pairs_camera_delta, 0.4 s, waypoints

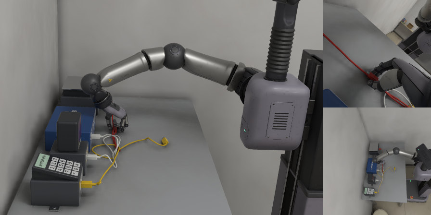R -164 72 1579, -17 82 54, 98 10 15, 15, tips 13 25 105, 20 52 106, 5 54 106, -8 34 55. Base. Camera 649, 6 -93 -35

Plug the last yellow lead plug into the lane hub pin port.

position x=+4 y=+0 z=+1 rotation rx=-1.9 ry=-0.5 rz=+3.2 grip=-15 thumb thumb_x=+0 thumb_y=+8 thumb_z=+0 index index_x=-1 index_y=-4 index_z=-1 middle middle_x=+0 middle_y=-7 middle_z=+0 ring ring_x=+0 ring_y=+0 ring_z=-1 | base forward=+0 left=+0 turn_left=+0.0
